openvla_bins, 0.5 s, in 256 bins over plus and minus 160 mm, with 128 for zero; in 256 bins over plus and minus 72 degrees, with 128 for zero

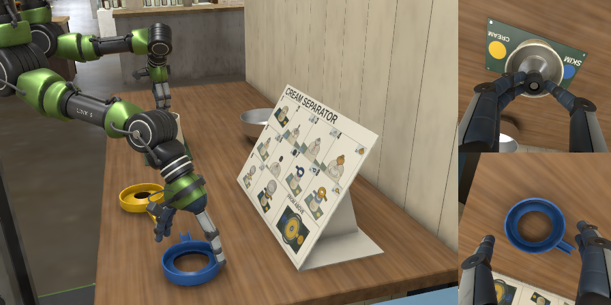R -77 179 834, 4 92 39, -80 -21 56, 126, tips 0 -76 145, 12 74 147, -12 74 146. L -226 -155 1426, 4 92 39, -43 -33 84, 27, tips 0 23 145, 12 -21 146, -12 -20 146. Base. Camera 545, -4 -92 -39

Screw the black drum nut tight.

128 128 128 128 128 128 255 128 128 128 128 128 128 128 128 128 128 128 128 131 219 166 18 128 122 126 128 134 127 128 133 127 128 128 128
